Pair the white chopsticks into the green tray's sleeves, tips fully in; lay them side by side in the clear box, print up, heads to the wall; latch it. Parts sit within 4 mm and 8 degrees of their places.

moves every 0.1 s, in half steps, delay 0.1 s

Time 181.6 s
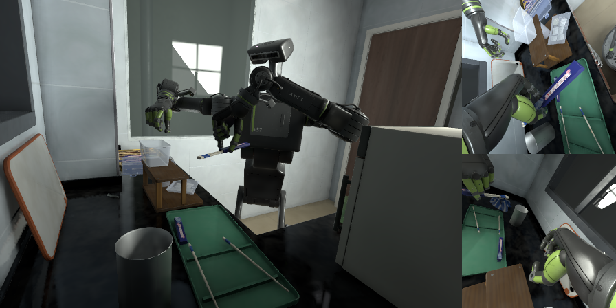C514 R442534454509596475484476404019t517523607i517571608m506544574r490541566l478539560e427510563 L500536419493591460579480441010t515471624i516438626m507456565r490458558l479459553e590513423

L501496506498500500500t501490498i501508498m500499500r500500499l501500500 B475478479
Lm500500498l500499498 B466471472
L494494515 B459465467
Lt500492498r500499499 B456462464
Lt500494498i501506498 B455462463
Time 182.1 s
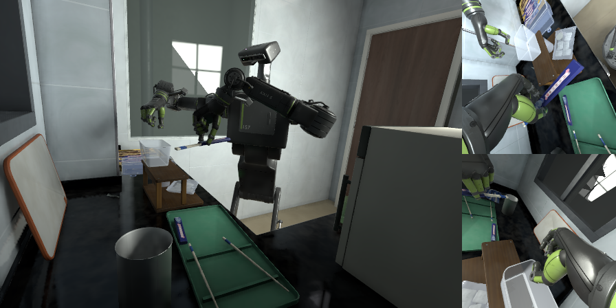C514 R425534484507596473475476406019t517523607i517571608m506544574r490541566l478539560e422510590 L479536444489591460573480434008t515470624i516438626m507456564r490458557l478458552e573512436

Lt500496499i501505499m500500501r500500501l500501501 B458464465
Lt500496499i500504499m500500502r500501502l500501502 B463469469
Lt500494499i500505499m500500503 B471475475
Lm500500502 B480483483
B490492492
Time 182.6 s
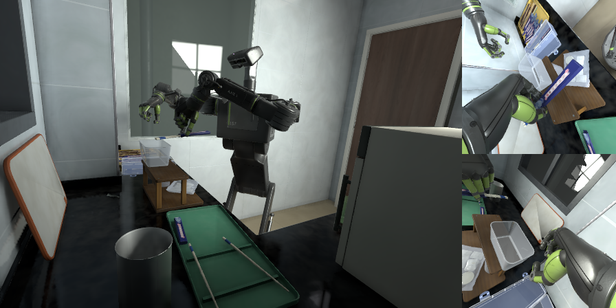C514 R409534522504596472464475410019t517523607i517571608m506544574r490541566l478539560e417510628 L458535476484591461565479427009t515471624i515438626m507456566r490458559l478459553e549513458

Lt500495499 B496494495
Lt500496499i501504499m500500501r500500501l501500501 B495487491
Lt500497499i501503499m500500502r500500502l501501502 B490476484
Lm500500503r500501503 B485466476
Ll500501502 B481458470
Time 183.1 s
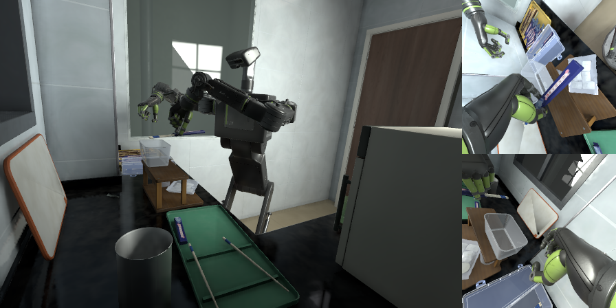C514 R400534535502596473460476412019t517523607i517571608m506544574r490541566l478539560e414510646 L446536487482591463561481423009t515471624i516438626m507456568r490459561l479460555e533513467

Lt500494499i500505499 B478452466
Lt501490498i501509498m500500499r500500499l500500499 B477450465
Lt501489497i501510497m500500497r500500497l501499498 B478451465
Lt500491498i501509498 B479454467
Lt500494498i501506498m500500497r500499497l500499498 B481459471
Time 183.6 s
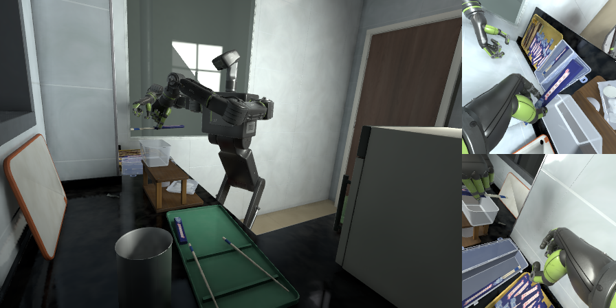C514 R377534576499596472448476418019t517523607i517571608m506544574r490541566l478539560e406510682 L417536521478591465550480416008t515470624i515438625m507456567r490459560l479460554e502513489

Lt500495499i501505499 B485467477
Lt500496499i501504499m499500500r499499500 B489476483
Lt500496499i500503499m499500502r499500502l500500501 B494488491
Lm500500503r500500503l501501502
Lt500497499i500503499m500500503r500501503l501501503
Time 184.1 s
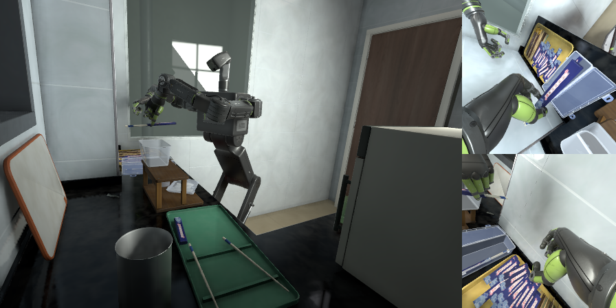C514 R370534593497596472444476421019t517523607i517571608m506544574r490541566l478539560e404510697 L407536537476591466545479413009t515471624i516438626m506456567r490458560l478459554e490513499

Lt500495499i500504499
Lt500492498i501507498
Lt500490498i501509498m500500498r500499498l500499498
Lt501491498m500500497
Lr500500497
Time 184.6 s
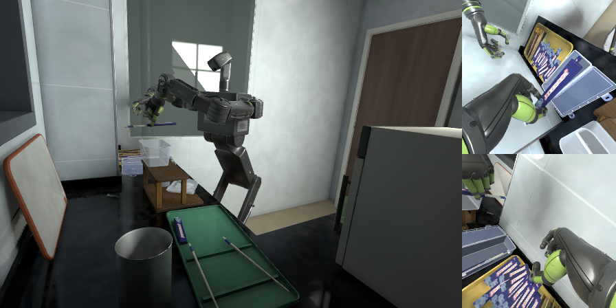C514 R370534592497596473444476421019t517523607i517571608m506544574r490541566l478539560e404510697 L407536536476591466545480413008t515470624i515438626m506456568r490458560l479459554e490513499

Lt500493498i501507498m500500497r500499497l500499498
Lt500495499i501505499m500500499r500499498
Lt500496499i501504499r500499500l501500500
Lm500500502r500501502l500501502
Lt500497499i500503499m500500503r500501503
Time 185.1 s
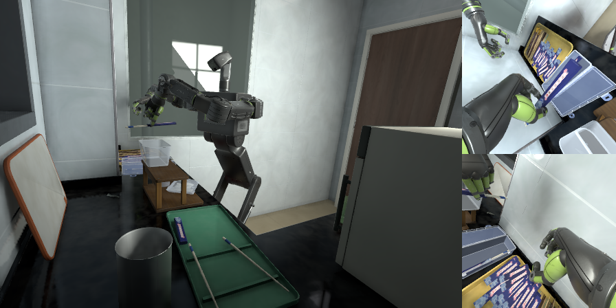C514 R370534592497596473444476421019t517523607i517571608m506544574r490541566l478539560e404510697 L407536536476591466545480413009t515471625i516438626m506456566r490458559l479459553e490513499

Li500502499m500500504r500501503l500501502
Ll501501502
Li500503499m500500503r500501502l501501502
Lt500493499i501507499m500500501r500500501
Lt500490498i501510498m500500498r500499498l500499498
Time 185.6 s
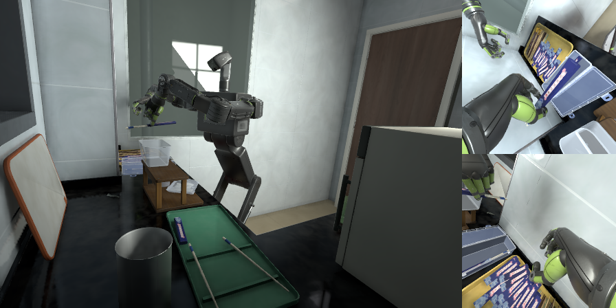C514 R370534592497596473444476421019t517523607i517571608m506544574r490541566l478539560e404510697 L407536536476591466545480413009t515471624i515438625m507456570r490459562l479461556e490513499

Li501510497m500500497r500500497l500500498
Lt500493498i501507497m500500497r500500497l500499498
Lt500495498i501505498m500500497r500499497l500499498
Lt500496499i500503499m500500499r500499499l500499499
Lt501494499i501504500r500500501
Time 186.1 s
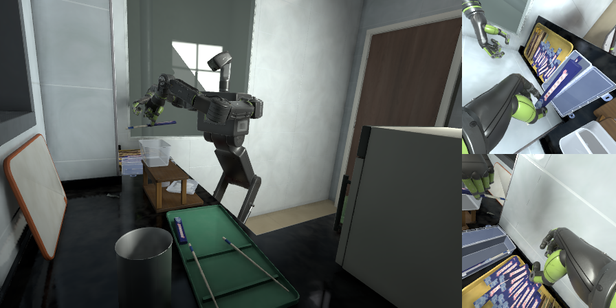C514 R370534592497596473444476421019t517523607i517571608m506544574r490541566l478539560e404510697 L407536536476591466545480413008t515471624i515439625m507456566r490458558l478459553e490513499

Lt501490498i501508498r500500501
Lm500500498r499499499l500500499
Lt500493499i501507498
Lt500495499i501505499m500500499r500500499
L499510508500498498500t500497499i501503499m500500502r500501501l501500501
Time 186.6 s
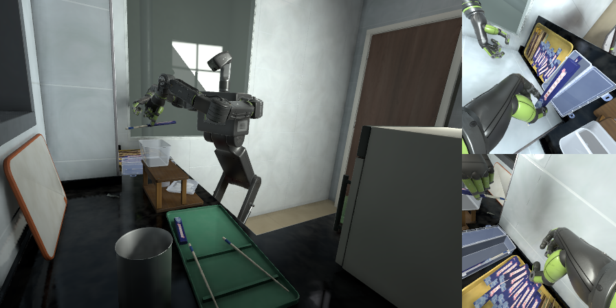C514 R370534592497596473444476421019t517523607i517571608m506544574r490541566l478539560e404510697 L407536536476591466545480413008t515470625i516439626m507456565r490458558l478459553e490513499

L490544523501492494500m500500503r500501502l501501502
L484572538503486492500t500497499i500502499m500500504r500501503l501501503
L482580544503486492500t500498500r500501503l500501503
L482578544501490494500t500496499i500504499m500500503e472522525
L481580544494500501500t500494499i500506499m500500501e476500521
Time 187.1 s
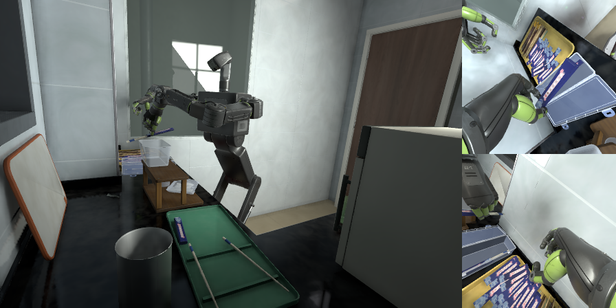C514 R370534592497596473444476421019t517523607i517571608m506544574r490541566l478539560e404510697 L403552544485593466552478417009t515471625i516438625m507456569r490459562l479460556e485519503

L480576540488512505500m500500499r500499499l500499499e478488518
L483566534485520510500t500495499i501505499r500499498e478500520
L485560528483522512500t500496499i501504499
L488556523487520509500t500497499i500503499r500501500l501500500
L494552515492514505500i500502499m499500501r500501501e492538517
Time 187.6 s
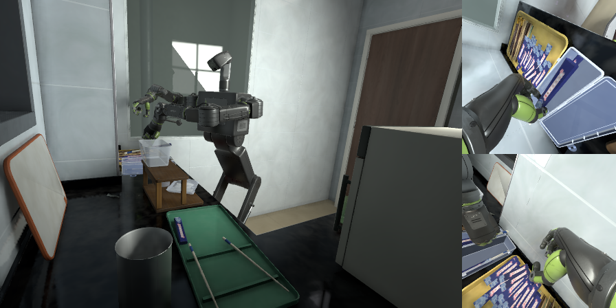C514 R370534592497596473444476421019t517523607i517571608m506544574r490541566l478539560e404509697 L397571553475587458542471414008t515471625i516439626m507456569r490458561l478460555e479520509

L499542506496506504500t500497499m499500502r500501502l501501501e495536513
L502530502t500498500l500501502
L504516500t500496499m500500502r500500502
L504506500t500493499i501506499m501500500r500499500l500499500
Li501505499m500500498r500499498l500499498
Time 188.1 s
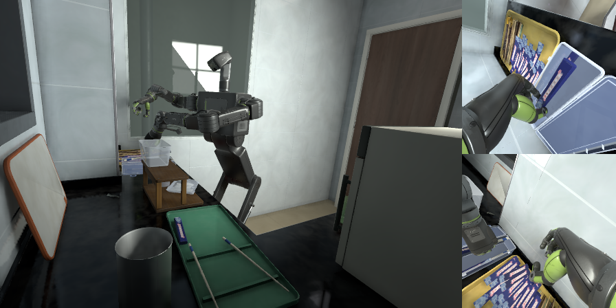C514 R370534592497596473444476421019t517523607i517571608m506544574r490541566l478539560e404510697 L396580554471585457539469413008t515470625i515438625m506456571r490459563l478461557e479527511

Lt500495499
Lt500496499i500504499
Lt500497499
Lt500498499i500503499m500500501r500500501l501500501
Li500502499
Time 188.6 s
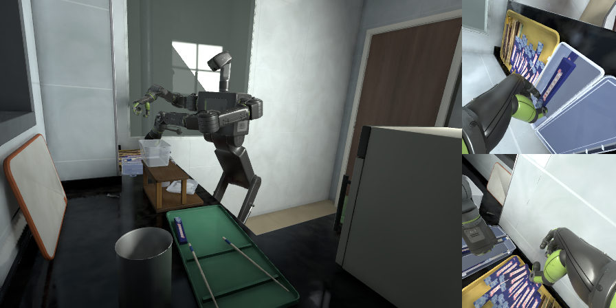C514 R370534592497596473444476421019t517523607i517571608m506544574r490541566l478539560e404510697 L396580554471585457539469413008t515470625i515438626m506456569r490459561l478460555e479527511

L502504500500498500500m500500502r500501502l501501502
L502518500500494502500t500496499
L502530500498492502500t501493499i501506499
L502532500t501490498i502510498m500500497r500499498l500499498
L502532502t501490497i502510497r500500497l500500498
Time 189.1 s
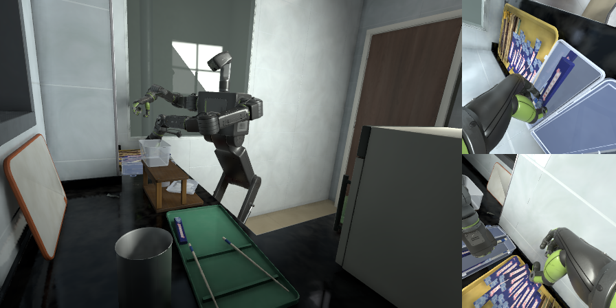C514 R370534592497596473444476421019t517523607i517571608m506544574r490541566l478539560e404510697 L396585554472585455543469415008t515470624i515438625m506456571r490460563l479461557e479529511

L502528500t500493498i501508498m500500497r500500497l500500498e503530510
L502524500t500495498i500505498m500500497r500500497l500499498e505538512
L502514500t500496499i500503499
L502506502t500497499m500500499r500499500
Lt500495499i500504499m500500502l500500501
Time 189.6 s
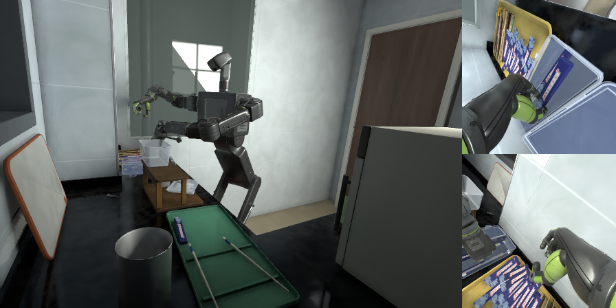C514 R370534592497596473444476421019t517523607i517571608m506544574r490541566l478539560e404510697 L396592554472585455543469415008t515470624i516439625m506456566r490459559l479459554e480537513

Lt500492498i501507498m500500501
Lm500500499r499499499l500500499
hold
Lr500499498
Lm500500499
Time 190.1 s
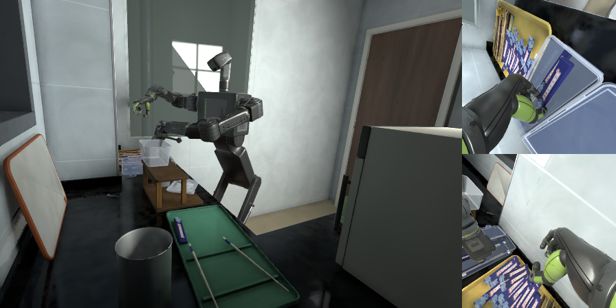C514 R370534592497596473444476421019t517523607i517571608m506544574r490541566l478539560e404510697 L396592554472585455543469415008t515470624i516439625m507456566r490458559l478459553e480537513

L500500498
L495508494500502500500
L493514493500504500500
L496516496
L500514498
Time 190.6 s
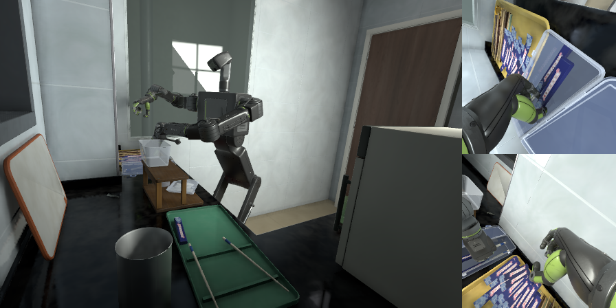C514 R370534592497596473444476421019t517523607i517571608m506544574r490541566l478539560e404510697 L394594553472585455541469414007t515470624i516439625m507456565r490457558l478459553e480537514

L502514500
L502512500
L502506500
hold
hold
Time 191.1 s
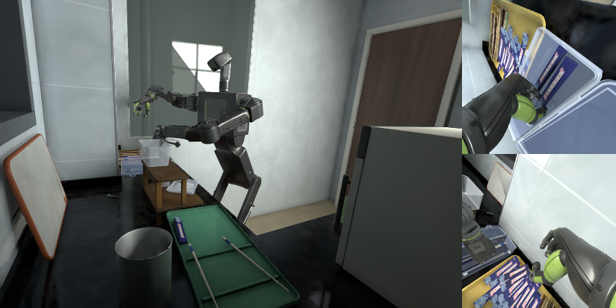C514 R370534592497596473444476421019t517523607i517571608m506544574r490541566l478539560e404510697 L394598553471585456541469414007t515470624i516439625m507456565r490457558l478459553e480539515

hold
Lt500496499i500504499
Lt500499500i500501500
Lt500502500i500498500
Lt500504500i500496500
Lt500504500i500496500
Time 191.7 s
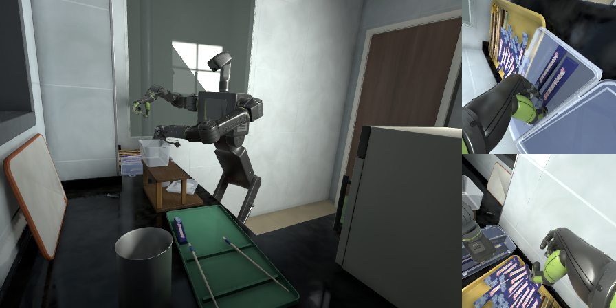C514 R370534592497596473444476421019t517523607i517571608m506544574r490541566l478539560e404510697 L394598553471585455541469414010t516471624i515437625m507456565r490457558l478459553e480539515

Lt500502500i500496500m500500501r500501501l500500501
Lm500500502r500500502
Lt500501500r500500502
Lr500500501l500501501
Lt500502500
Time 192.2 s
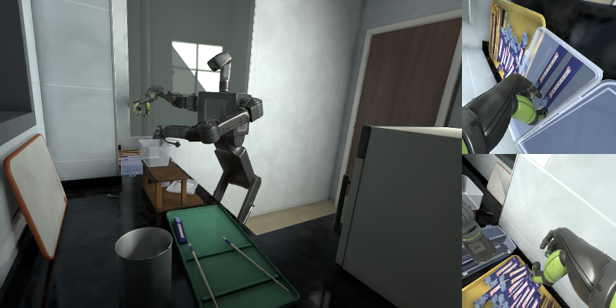C514 R370534592497596473444476421019t517523607i517571608m506544574r490541566l478539560e404510697 L394598553471585455541469414014t516473624i516433625m507456567r490458560l478459554e480539515

hold
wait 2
L498498498
L494498497
L493498495
L493498495
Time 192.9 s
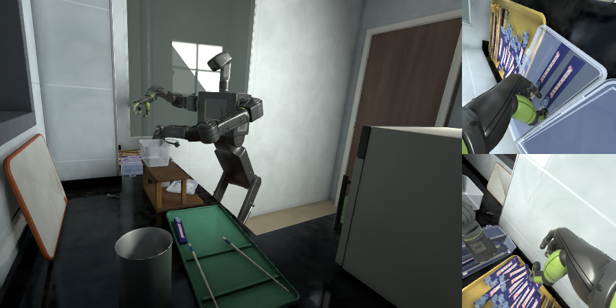C514 R370534592497596473444476421019t517523607i517571608m506544574r490541566l478539560e404510697 L393598553471585455541469414015t516474624i516433625m507456567r490458560l478460554e479539516

hold
hold
hold
Lt499501501
Lt499496500i499505500m500500507r500502506l501501505
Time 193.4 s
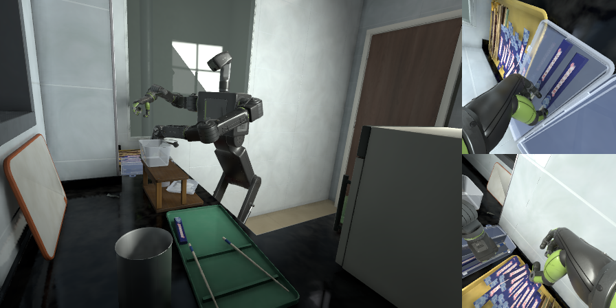C514 R370534592497596473444476421019t517523607i517571608m506544574r490541566l478539560e404510697 L392598552471585455542469414015t516474624i516433625m507456567r490458560l478460554e479539516

Li500505500
Lt500494500i500505500
Lt500496500i500505500
Lt500496500i500504500
Lt500499500i500502500
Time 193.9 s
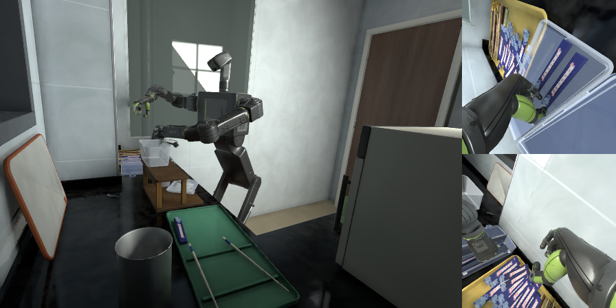C514 R370534592497596473444476421019t517523607i517571608m506544574r490541566l478539560e404510697 L392598552471585455541469414007t515469624i515438626m507456574r490460566l479461559e479539516

Lt501494498i501506498m500500499r500500499l500500499
Lt501490497i502510497m500500497r500500497l501500497
hold
Lm500500497r500500497l501499497
L504498500500500498500t499505502i498493502m499500502r500500502l500500502
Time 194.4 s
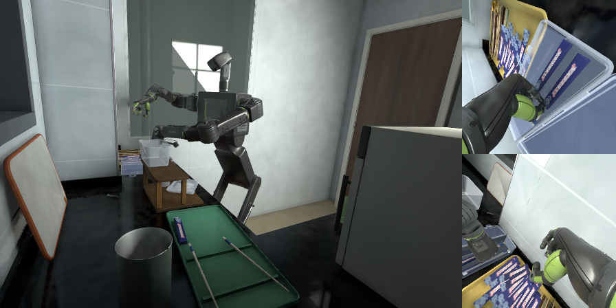C514 R370534592497596473444476421019t517523607i517571608m506544574r490541566l478539560e404510697 L392598552471585456541469414000t516461622i517448623m507456571r490460563l479461557e479539516

L504498500499500494500m499501504r500500502l500500502
L506498497499500492500
L506498497499498492500m500500502r500500502l500500502
L506498497499498492500
L506498497499498492500i500499500
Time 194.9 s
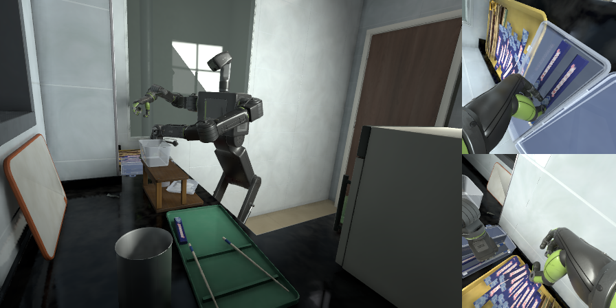C514 R370534592497596473444476421019t517523607i517571608m506544574r490541566l478539560e404510697 L393598552477586455540466415001t515465624i516442625m506457575r491460565l479461559e477538517

L506498495499500492500
L506498497499500492500
L506498497497498494500
hold
L502498500500500498500
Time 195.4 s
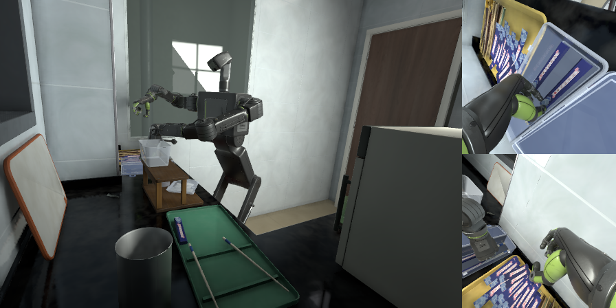C514 R370534592497596473444476421019t517523607i517571608m506544574r490541566l478539560e404510697 L394598551483587454538463415002t515465624i516441625m506456575r491460566l479461560e476537518

L502498500
hold
hold
L502478502
L501456506
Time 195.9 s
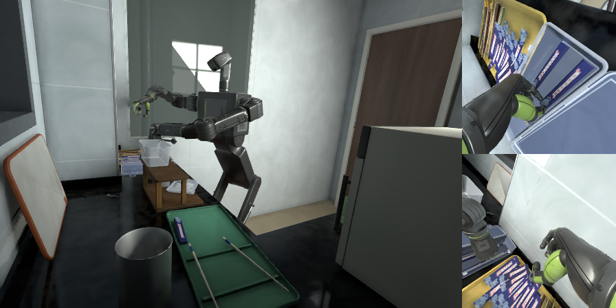C514 R370534592497596473444476421019t517523607i517571608m506544574r490541566l478539560e404510697 L394596551484587454538462415002t515465624i516441625m506456575r491460566l479461560e475536518

L499438506
L498432504
L500432504
L500440504
L502458504
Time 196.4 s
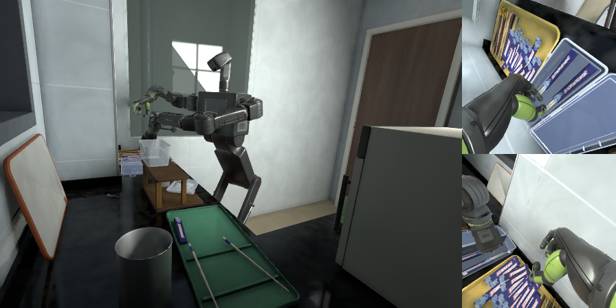C514 R370534592497596473444476421019t517523607i517571608m506544574r490541566l478539560e404510697 L394581552483587454538462415002t515465624i516441625m506456575r491460566l479461560e474530517

L502476502e496482500
hold
hold
hold
hold
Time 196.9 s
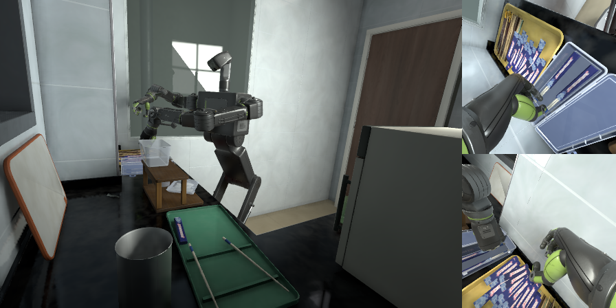C514 R370534592497596473444476421019t517523607i517571608m506544574r490541566l478539560e404510697 L393577553484587454538462416002t515465624i516441625m506456575r491460566l479461560e473526517

hold
Lt500505501i499492502
Lt500518503i498477503
Lt500534501i498467501
Lt500539498i499466497
Lt501529497i501481498
Li501486497
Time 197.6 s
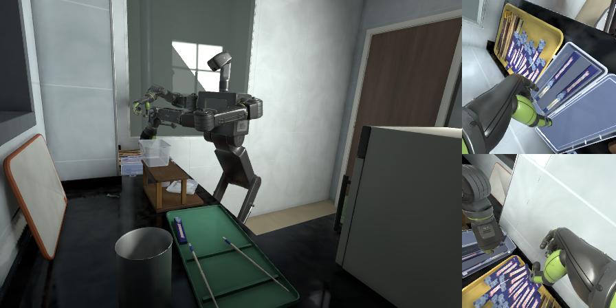C514 R370534592497596473444476421019t517523607i517571608m506544574r490541566l478539560e404510697 L393577553484587454538462416056t515501625i514405626m506456575r491460566l479461560e473526517

Lt500507498i501492498
hold
hold
L509466491512496503500t500489501i500507501e512476479
L518434480524490503500t500483501i500511502e526452457
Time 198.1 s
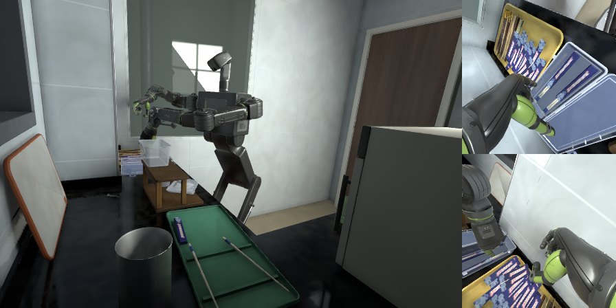C514 R370534592497596473444476421019t517523607i517571608m506544574r490541566l478539560e404510697 L394577553484588455538463415072t515512623i515394624m506456575r491460566l479461560e473526517

L521422474530488503500t500484497i500512501e533446452
L522426478530490503500t500488491i500513493e534450458
L520426480531490505500t501488483i500512489e536466462
L520426480530488503500t501491486i501513483
L520428478530488503500t501488491i501510488
